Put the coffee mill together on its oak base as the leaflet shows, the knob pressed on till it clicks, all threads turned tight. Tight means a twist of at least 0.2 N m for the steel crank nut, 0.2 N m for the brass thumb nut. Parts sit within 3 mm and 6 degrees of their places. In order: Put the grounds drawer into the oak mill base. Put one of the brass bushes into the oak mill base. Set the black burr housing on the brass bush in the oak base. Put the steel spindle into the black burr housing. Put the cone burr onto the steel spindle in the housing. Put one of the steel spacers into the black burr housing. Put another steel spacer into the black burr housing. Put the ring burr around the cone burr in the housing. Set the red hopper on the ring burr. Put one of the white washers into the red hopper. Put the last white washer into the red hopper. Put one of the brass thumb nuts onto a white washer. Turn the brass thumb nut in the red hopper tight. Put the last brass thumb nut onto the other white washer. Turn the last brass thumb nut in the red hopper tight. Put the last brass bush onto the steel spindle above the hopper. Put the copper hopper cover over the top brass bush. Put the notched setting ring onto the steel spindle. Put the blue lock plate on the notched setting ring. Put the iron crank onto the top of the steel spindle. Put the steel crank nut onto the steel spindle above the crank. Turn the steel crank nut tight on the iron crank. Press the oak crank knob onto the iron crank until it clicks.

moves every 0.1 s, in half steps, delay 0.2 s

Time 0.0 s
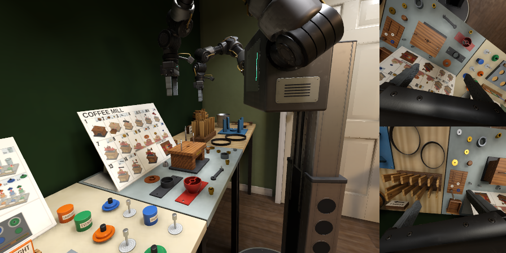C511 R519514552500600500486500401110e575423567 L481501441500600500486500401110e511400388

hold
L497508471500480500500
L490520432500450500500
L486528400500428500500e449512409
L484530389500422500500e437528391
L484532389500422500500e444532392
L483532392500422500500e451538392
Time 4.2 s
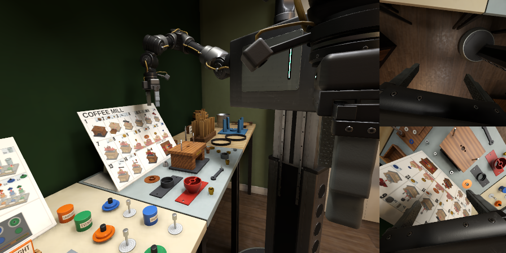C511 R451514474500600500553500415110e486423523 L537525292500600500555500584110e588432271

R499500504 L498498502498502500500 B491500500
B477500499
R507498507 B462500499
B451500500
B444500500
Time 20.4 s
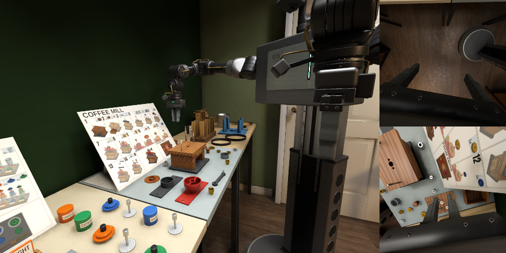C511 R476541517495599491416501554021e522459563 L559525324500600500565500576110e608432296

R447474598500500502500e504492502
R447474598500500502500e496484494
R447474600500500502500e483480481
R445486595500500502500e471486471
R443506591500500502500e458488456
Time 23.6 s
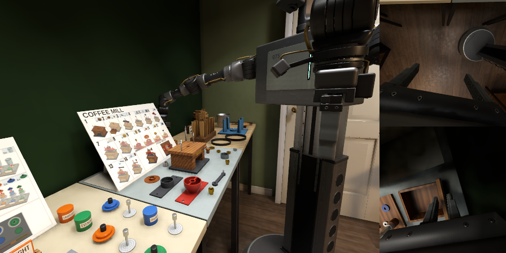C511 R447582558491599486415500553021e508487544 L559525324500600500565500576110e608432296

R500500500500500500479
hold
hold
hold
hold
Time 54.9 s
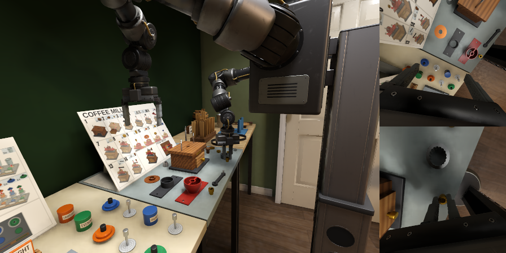C511 R545583460500600500600500506019e544482512 L457525402500600500598500478110e455432345

R421424507
R403440510498500499500
R394452509
R392458510e489462475
R393460511e484464465
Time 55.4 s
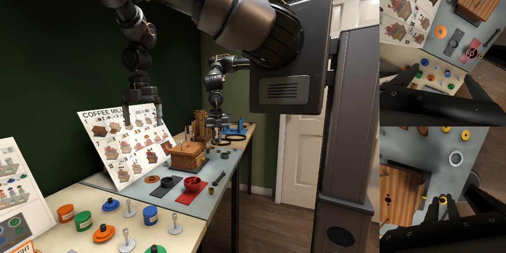C511 R529562462500600500600500506019e543461512 L457525402500600500598500478110e455432345

R393468508
R395482508
R423512508
R456534507
R485530502
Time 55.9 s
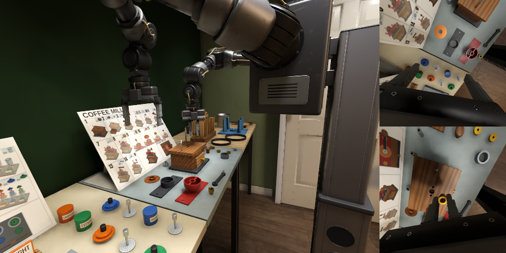C511 R501553464501600499600499506019e538454503 L457525402500600500598500478110e455432345

hold
hold
hold
R502500501
hold
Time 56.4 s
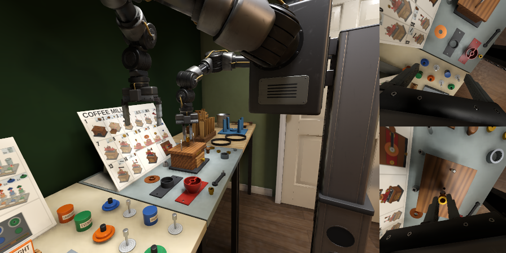C511 R495557465500600500600500506019e536458500 L457525402500600500598500478110e455432345

hold
R501502503
hold
R502500501
hold
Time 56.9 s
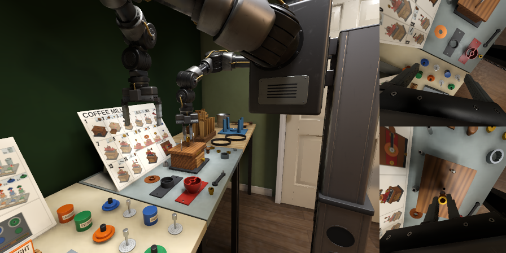C511 R495558465500600500600500506019e536458500 L456525402500600500598500478110e455432345

hold
R499514497
R499526495
R499528495
R498520499
R500514500
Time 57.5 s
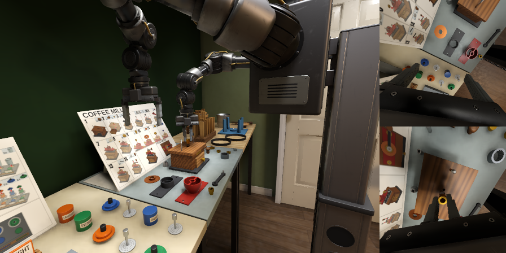C511 R495560465501600500600499506019e536461499 L457525402500600500598500478110e455432345

R500510500
hold
hold
hold
R500492500
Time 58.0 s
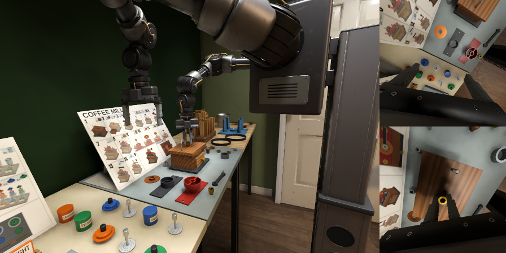C511 R495564465500600500600500506019e535463499 L457525402500600500598500478110e455432345

R500478500
R502468504
R504470505
R504480505
hold
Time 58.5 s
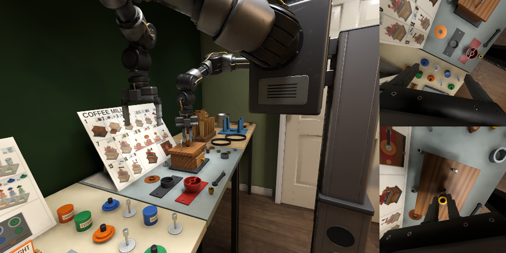C511 R495560465500600500600500506019e536460500 L456526402500600500598500478110e455432345

hold
hold
hold
hold
R501500498
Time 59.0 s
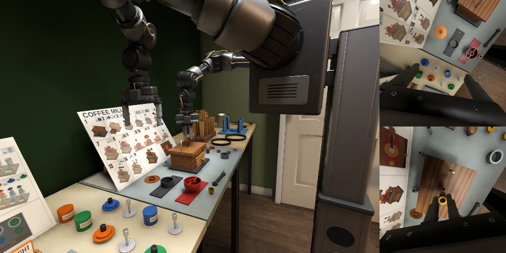C511 R495558465500600500600500506019e536459500 L456525402500600500598500478110e455432345

R499500497
hold
hold
hold
R501520498
R500538496
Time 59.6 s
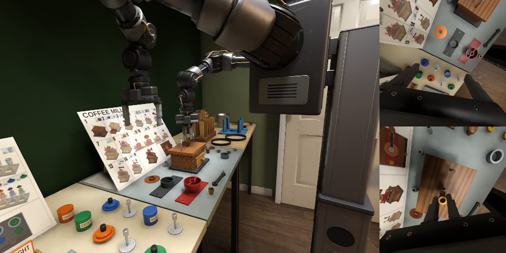C511 R495558465500600500600500506019e536459500 L456525402500600500598500478110e455432345

R499534497
R498518499
R500506500e496498491
Re499494497
hold
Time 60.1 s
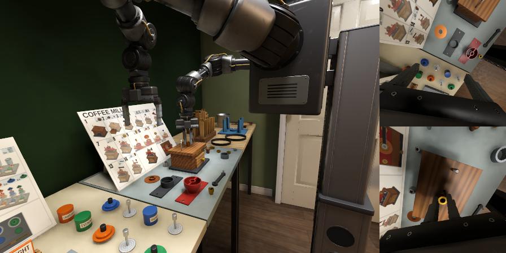C511 R495564464500600500600500506019e535464499 L456525402500600500598500478110e455432345

hold
hold
hold
R500510500
R500518500
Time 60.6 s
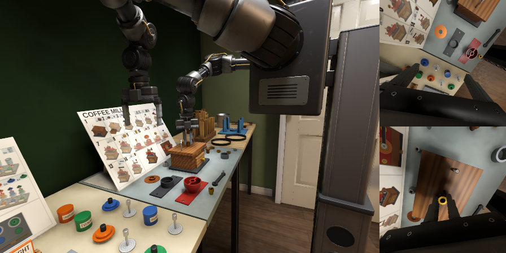C511 R495564464500600500600500506019e535463499 L457525402500600500598500478110e456432345

R500514500
hold
hold
hold
R501500498500500500510
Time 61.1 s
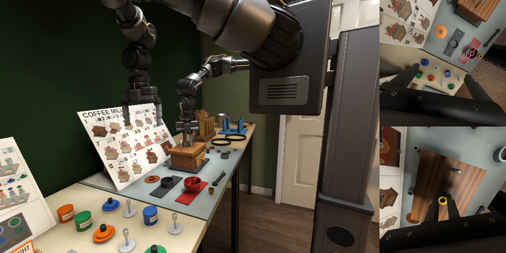C511 R495566464500600500600500506019e535465498 L457525402500600500598500478110e455432345

hold
hold
hold
R502500501
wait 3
R500484500 L511540509500472500461
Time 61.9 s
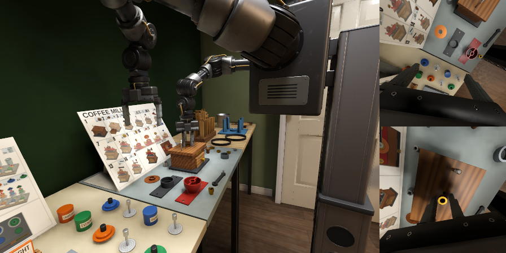C511 R495567464500600500600500506029e535465498 L457525402500600500598500478110e455432345

R500464500 L524580519500442500500
R500434504500508500500 L531600523500430500500
R506412510500516500500 L528598524500428500500e478564552
R519410530500520500500 L531596523500430500500
R535426551500520500500 L532594521502430501500e483586541
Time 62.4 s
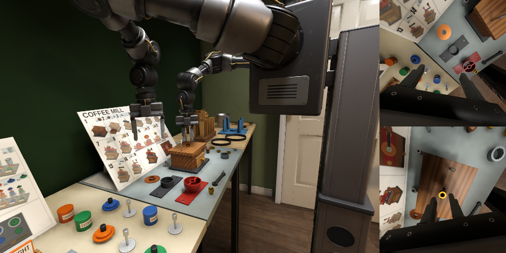C511 R495557465500600500600500503029e536460499 L461541405500600500598500517078e452441351

R548456575500522500500 L531596523502428501500e486596538
R556486587501520498500 L528596524500428500500
R558504590501520498500e560496575 L527598525500428500500
R557510592498520499500e565498574 L527596521502434501500
R558510590498520499500 L520578514502458501500
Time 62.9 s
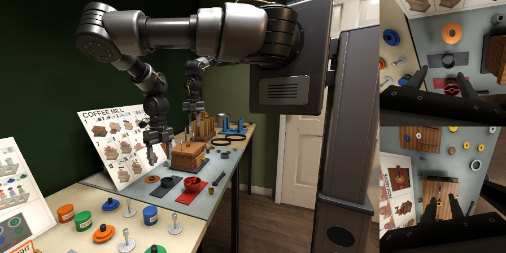C511 R506544481500600500599500484029e547449514 L469567411500600499568500573071e448462363

R561510590500520500500 L512556507
R561510590501522498500 L505528503
R560510591501522498500 L503510502
R558508590500520500500e579506551 L500500500500500500500
R559510589500520500500e577500543
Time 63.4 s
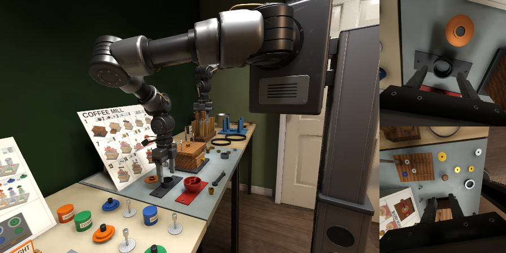C511 R521547505500600500594500465029e566450532 L472582414500600500548500588071e449477370

R560510591500520500500
R557508588500520500500
R548506573
R534506553
R516502528503500499500 L500500500
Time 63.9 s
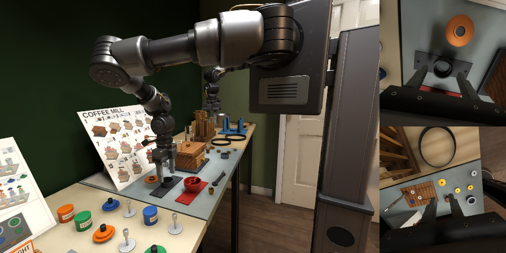C511 R536549528500600499586500449029e587452544 L472582414500600500547500588071e449477370

R505500508
hold
hold
R500500500
L502512501
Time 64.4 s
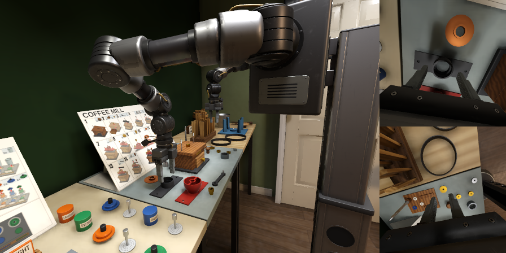C511 R540550533500600500586500449029e592452546 L472582414500600500547500588071e449477370

L500534500
L498542499
L498530499
L500512500
hold
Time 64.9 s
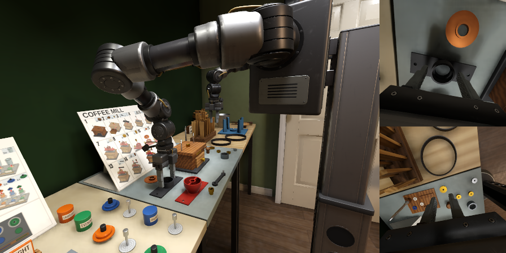C511 R540550533500600500586500449029e592452546 L472589414500600500547500588071e449481371

hold
L500500500500500500474
L500500500
hold
hold
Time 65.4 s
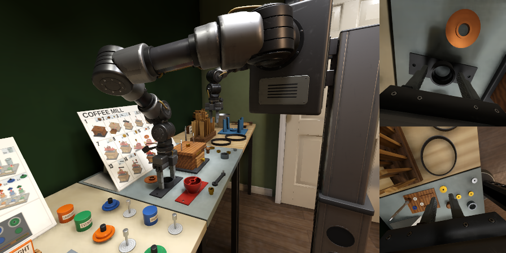C511 R540550533500600500586500449029e592452546 L472590414500600500547500588068e450483371

hold
hold
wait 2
L500470500
L500438500e493454491
L499408502502498501500e493430489
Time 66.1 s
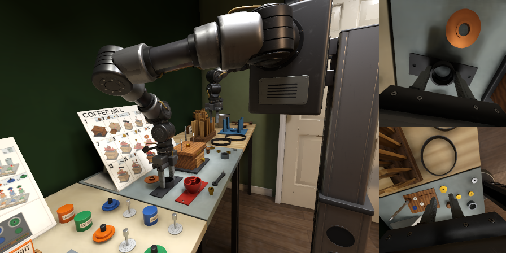C511 R540550533500600500586500449029e592452546 L472589414500600500548500588055e450483371

Re500500500 L502390501e494416487
L503380499e499414483
L502382501e504412486
L506388510498498499500e508416495
L511392528e513420513
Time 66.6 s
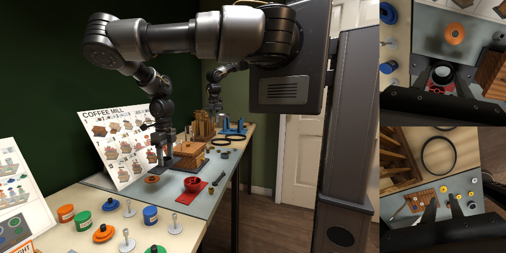C511 R540550533500600500586500449029e592452546 L472564414500600501547500588055e448466368

L525416556e519438546
L538444585e524458577
L545472601500498500500e531480600
L547488605e535494602
L547496605e539502602
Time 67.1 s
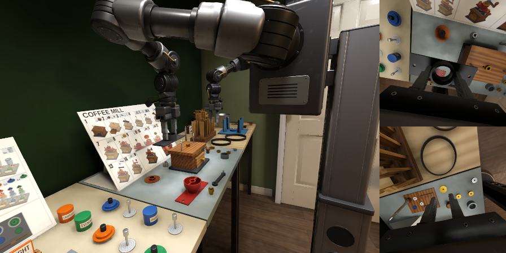C511 R540550533500600500586500449029e592453546 L478543427500600500546500589055e452448376

L548498603e546502599
L546500602e550506595
L546504599e555510591
L538508581e546514572
L526514555502498501500e531516546
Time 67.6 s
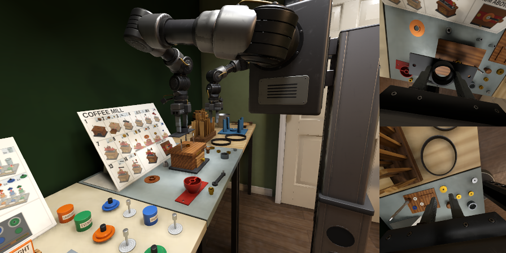C511 R540550533500600500586500449029e592453546 L490543454500600500545500589055e464449402

L512510526e516510524
Le504500505
hold
hold
L500498500
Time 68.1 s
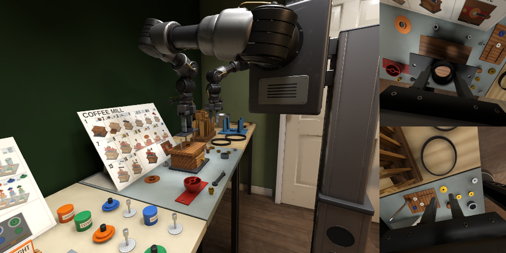C511 R540550533500600500586500449029e592452546 L495546464500600500544500590055e471452414

hold
hold
L500510500
L499522502
L499524502
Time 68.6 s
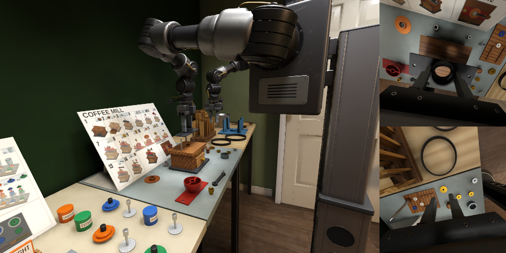C511 R540550533500600500586500449029e592452546 L495546464500600500544500590055e471452413

L499516502500500500500
L500508500
hold
hold
hold
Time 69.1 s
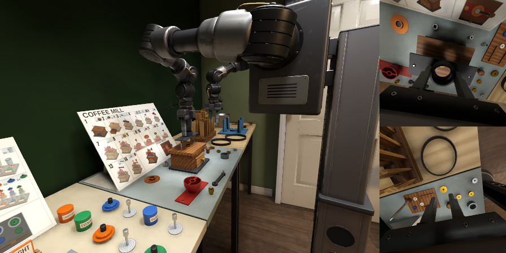C511 R540550533500600500586500449029e592452546 L495551465500600500544500590055e471455415

hold
L500520500
L500542500
L501556498
L500552500
L501536498
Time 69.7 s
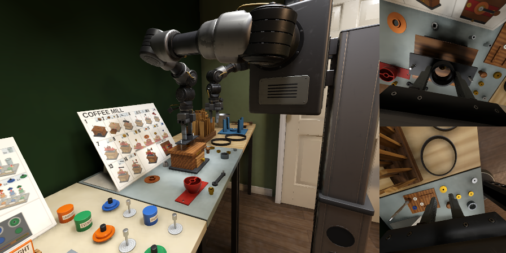C511 R540550533500600500586500449029e592453546 L495557465500600500544500590055e471459415

L500518500
hold
hold
L501498498
hold
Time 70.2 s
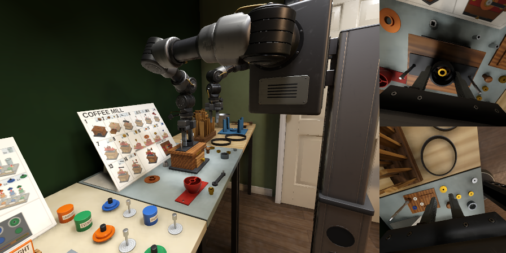C511 R540550533500600500586500449029e592452546 L495564465500600500544500590055e471465416

hold
L500500500500500500510
L500500500500500500508
hold
hold
hold
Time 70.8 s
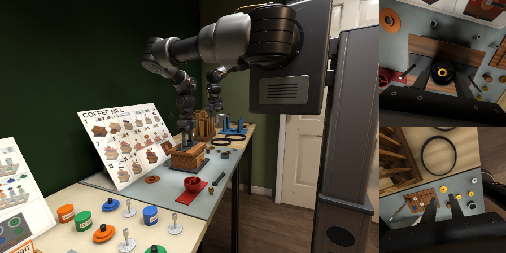C511 R540550533500600500586500449029e592452546 L495564465500600500544500590057e471465416

hold
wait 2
R457500509500500500497 L500478500
R415500522 L499452497500504500500
R392500524500498500500e409504462 L490426489500526500500
R392500524e412502457 L476418474500552500500
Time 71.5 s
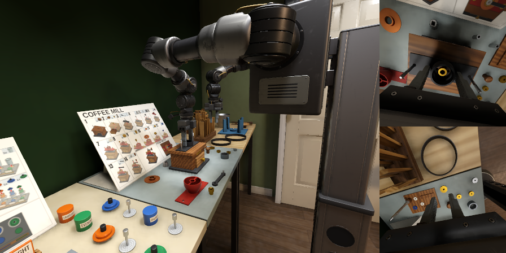C511 R537550534500600500586500449026e590453545 L495563465500600500544500590063e471464416

R392498524500496500500 L460434453500564500500
R397498525 L447462433498566499500e464446432
R396502526 L437484423498566499500
R399508526502498501500 L432498422498566499500
R416514520 L430508421500566500500
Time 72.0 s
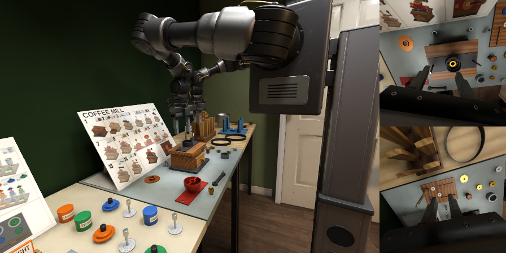C511 R510550541501600499587499451026e565455533 L487546456500600500577500563063e466449406

R443518513 L433510421500566500500
R473512507e462540459 L433506421500568500500
L437504423498568499500
R501500503 L438506424500566500500e473506416
L435508422500566500500e475514413
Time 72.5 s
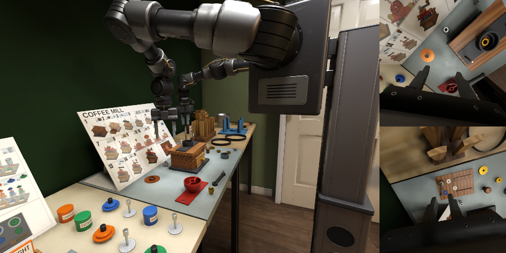C511 R491553545501600500588499452026e545467515 L469547435500600500600500508063e456445385

L431508420500566500500e477522410
L434508423500562500500e484520418
L446506438500540500500e489520433
L462504454499516502500e493520449
L481502477e496514472
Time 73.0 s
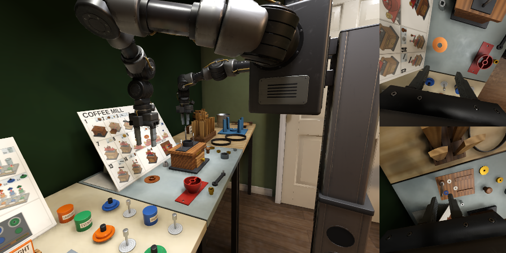C511 R491553546500600500588500452026e545468515 L452549415500600500588500452063e450448362

L494500494e498508492
hold
hold
hold
R500508500
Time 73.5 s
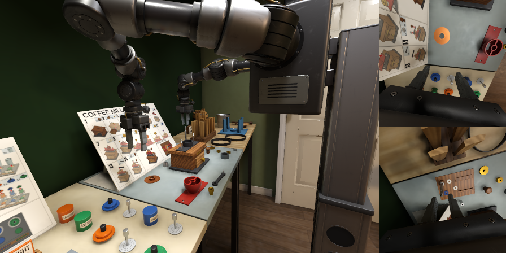C511 R492553546500600500588500452026e545468515 L447550409500600500584500446063e449451355

R498520503
R498540503
R497552501
R500542500 L500500500
R498524499
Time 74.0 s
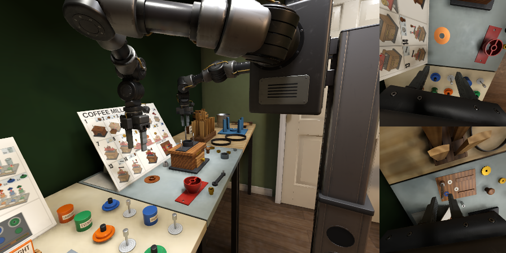C511 R491557546500600500588500452026e543472513 L447550409500600500584500446063e449451356

R500508500
hold
hold
R500498500500500500474
hold
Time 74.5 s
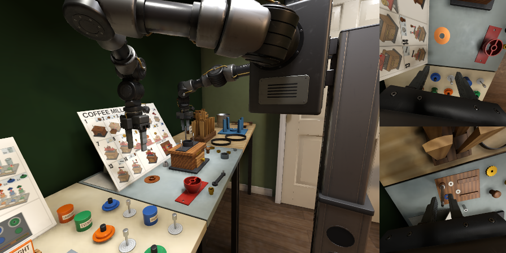C511 R491563546500600500588500452026e543477511 L447550409500600500584500446063e449451356

hold
hold
hold
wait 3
R500470500
R501442494
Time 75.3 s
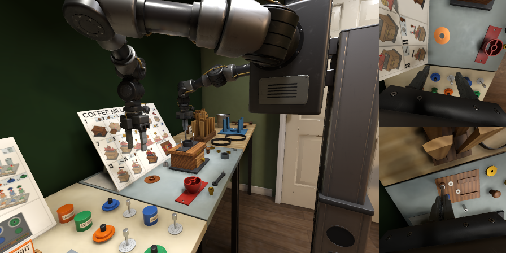C511 R491563546501600500588499452005e543477512 L447550409500600500584500446063e449451356

R505434456
R508446416500498500500
R506450396
R507452390
R505454389498498499500e511456504
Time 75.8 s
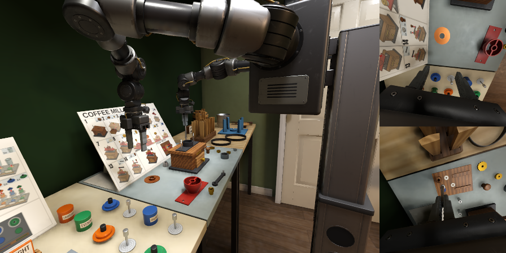C511 R491552538500600501588500452005e548464518 L447550409500600500584500446063e449451356

R504456391e502446489
R505458389498498499500e495450481
R507458390e490450473
R507458390e485454466
R506456392498498499500e483458462
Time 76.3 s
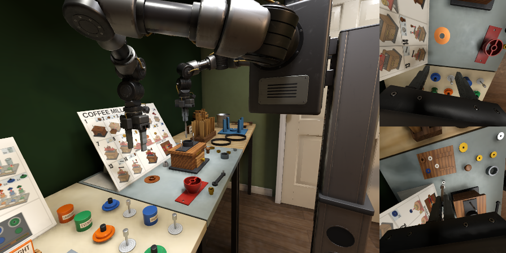C511 R492540510500600500589501454005e550452519 L447550409500600500584500446063e449451355

R506456392e483456455
R505458394e481452447
R506468392e477464445
R507482395500498500500
R506510424
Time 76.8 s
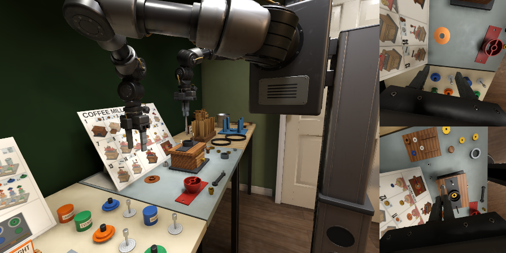C511 R494529482500600500589500455005e546440508 L447550409500600500584500446063e449451355

R503532460
R501528487
R499510497
hold
hold
